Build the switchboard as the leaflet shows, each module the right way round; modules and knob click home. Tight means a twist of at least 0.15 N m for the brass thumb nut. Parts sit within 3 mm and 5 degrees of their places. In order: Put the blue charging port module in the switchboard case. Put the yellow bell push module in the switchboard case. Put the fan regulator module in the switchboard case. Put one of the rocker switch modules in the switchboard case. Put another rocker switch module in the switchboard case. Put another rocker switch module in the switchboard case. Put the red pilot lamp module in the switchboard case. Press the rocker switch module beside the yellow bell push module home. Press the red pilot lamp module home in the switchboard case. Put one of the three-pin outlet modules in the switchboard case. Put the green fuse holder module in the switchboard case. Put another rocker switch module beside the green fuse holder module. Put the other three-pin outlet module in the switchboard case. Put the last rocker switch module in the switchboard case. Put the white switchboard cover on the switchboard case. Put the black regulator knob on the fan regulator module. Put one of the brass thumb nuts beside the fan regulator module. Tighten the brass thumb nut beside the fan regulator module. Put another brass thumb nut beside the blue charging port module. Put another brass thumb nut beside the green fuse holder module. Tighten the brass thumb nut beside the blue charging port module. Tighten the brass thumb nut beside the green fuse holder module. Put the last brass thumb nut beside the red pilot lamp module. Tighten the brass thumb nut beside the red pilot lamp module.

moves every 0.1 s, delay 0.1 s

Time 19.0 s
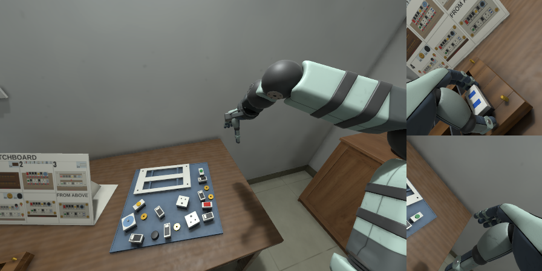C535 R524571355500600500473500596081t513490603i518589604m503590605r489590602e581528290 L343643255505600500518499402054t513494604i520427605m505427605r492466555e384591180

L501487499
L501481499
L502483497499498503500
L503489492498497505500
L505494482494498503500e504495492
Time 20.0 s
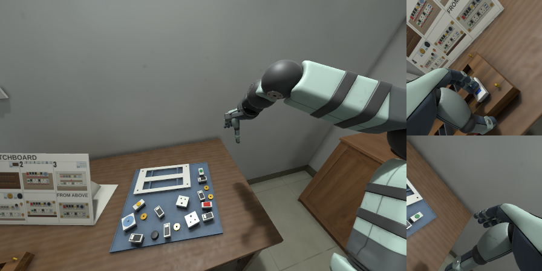C535 R523571355500600500473499596081t513490603i518589604m503590605r489590602e581528290 L343640247501600491521491403053t513494604i520428605m505428604r492466555e386586177

L501516497
L501516496m501498502
L501516496
Li500497501
Lm502496502
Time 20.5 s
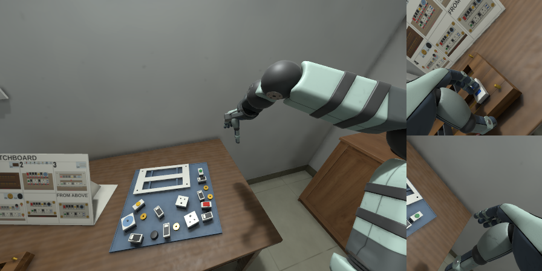C535 R523572356500600501473499596081t513490603i518589604m503590605r489590602e580528290 L343640248500600494521494402052t513494604i520430605m505430604r492466555e385587176

L501516495i500496501m502495503
hold
L501517493i500495501m502495503
L501517491m502495503
Lm502495503
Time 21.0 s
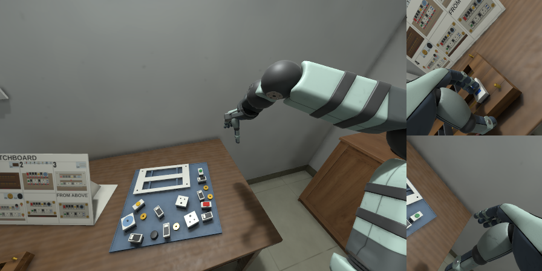C535 R523571356499600500473499596081t513490603i518589604m503590605r489590602e580528290 L342640247500600495521495402055t513494604i520427606m505427605r492466555e386587175

Li500497500
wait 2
Lm502498503
L500517496i500499500
L500517495
L500517493m502498503
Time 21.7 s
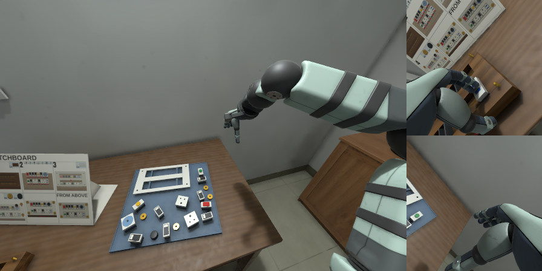C535 R523571356499600501473499596081t513490603i518589604m503590605r489590602e580528290 L342640247499600495521495402055t513494604i521427606m506426605r492466555e386587175

L502517493m502498503
L503517494
L503517495i499500500m501500503
L503517496
Li499501500
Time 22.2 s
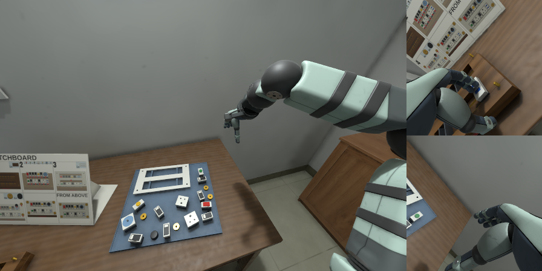C535 R523571356500600501473499596081t513490603i518589604m503590605r489590602e580528290 L343640247499600495521495402055t513494604i520426606m505426605r492466555e386587175

L501517495m502500503
L501517494
hold
Li499500499
hold
L502515494
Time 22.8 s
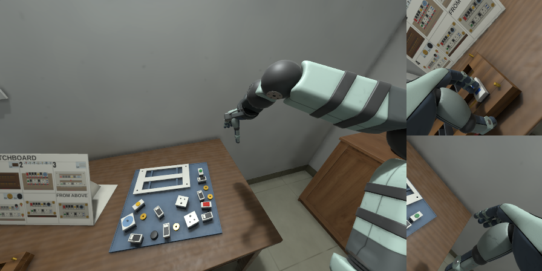C535 R523571355500600500473499596081t513490603i518589604m503590605r489590602e580528290 L342640247499600495521495402055t513494604i520427605m505427605r492466555e386587175

L502504497
L502491500
L502490501i501500501
L502493501m500501499
L502501499m499501498
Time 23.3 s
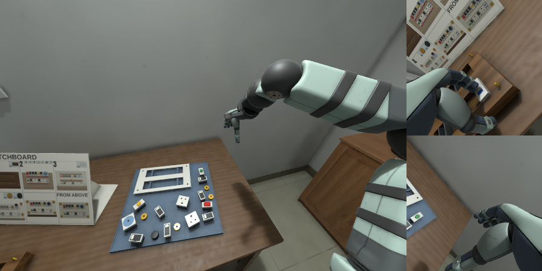C535 R524571355500600500473500596081t513490603i518589604m503590605r489590602e582528289 L344638246502600490521490403055t513494604i520427605m507426608r492466555e386586176

L501509499
L501514500
L500515500m499500499
L501514498
L501515497
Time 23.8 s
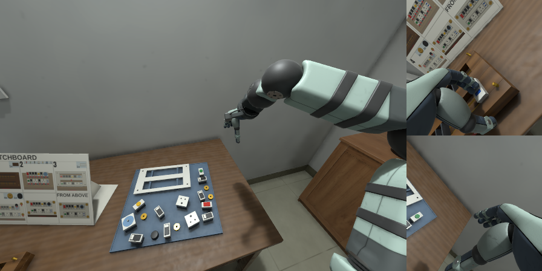C535 R523571355500600501473499596081t513490603i518589604m503590605r489590602e580528290 L343641248501600492521492403052t513494604i520429605m506430605r492466555e385587177

L500515497m499496500
Li501497500
L500515496m500494501
Li501495500
Li501495501m500494501
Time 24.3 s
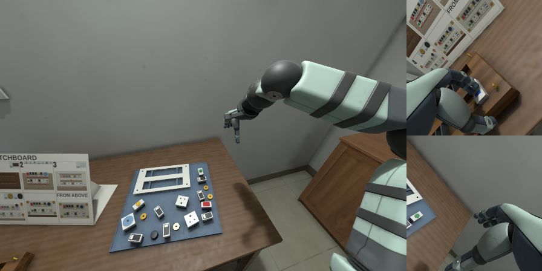C535 R523571356500600500473499596081t513490603i518589604m503590605r489590602e580528290 L343642248501600494521494402052t513494604i520430604m505430604r492466555e385587176

L500515494i501494502m500494502
L499515493m500493502
L499515493i501494501
L499516493
L500516494
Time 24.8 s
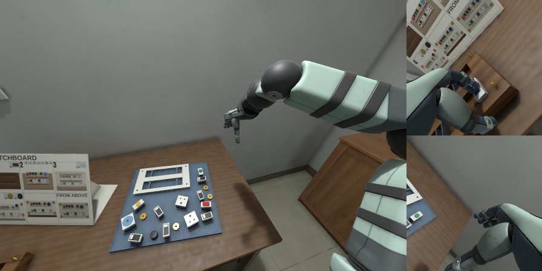C535 R523571356499600501473499596081t513490603i518589604m503590605r489590602e579528290 L342641247501600495521495402056t513494604i520426606m506426605r492466555e386587176

L501516495
L501516497
L501516498i501498500
Li501499500m500498502
L500516496m500498502
Lm500498502
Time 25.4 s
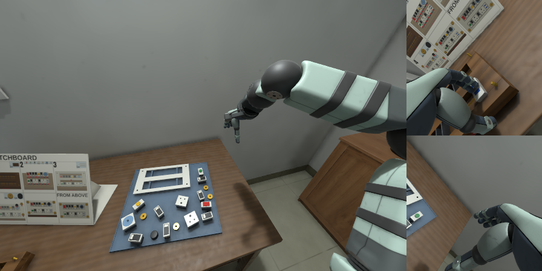C535 R523571356499600501473499596081t513490603i518589604m503590605r489590602e580528290 L343642247500600495521495402055t513494604i520427605m505426605r492466555e386587175

Lm500498502
hold
Lm500498502
L500513496
L502499497
L506484501495502498500e494490506
L520476518498507499500i500501500e493487508
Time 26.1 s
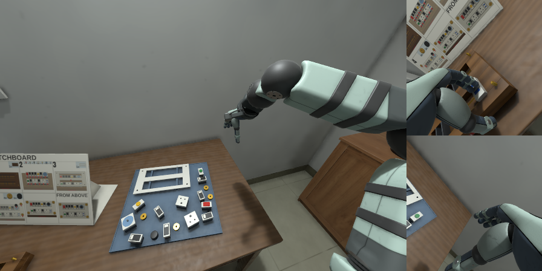C535 R524571355500600500473500596081t513490603i518589604m503590605r489590602e581528290 L345639246502600491520491402057t513494604i521425605m505424607r492466555e387586175

L536476533500511500500m500502499e491490512
L547486541501513500500i499502500
L549494544501514500500m500502499
L548499545501515500500
L547500545502515500500
